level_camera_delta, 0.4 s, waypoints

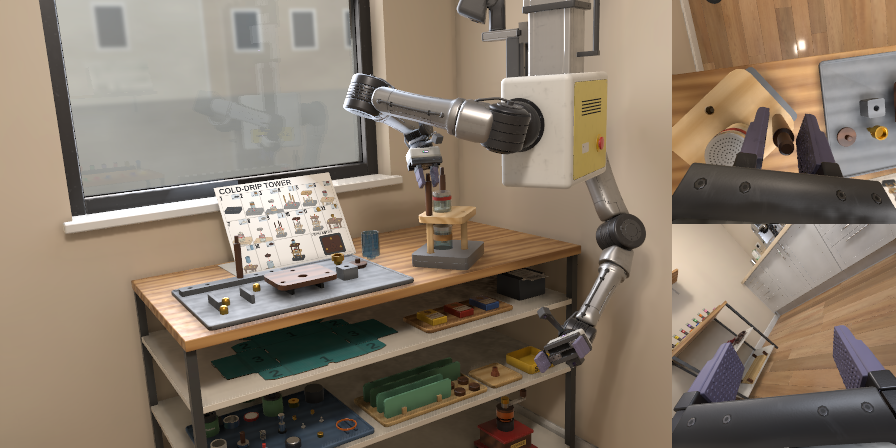R 497 662 1433, -56 -5 -82, -72 52 46, 94. L 258 285 1880, 9 86 -50, -98 -1 -19, 31. Base. Camera 1344, -1 21 98, 100 6 0

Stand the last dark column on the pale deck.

R500499500500500501500 L500470500500501498500 B500500500
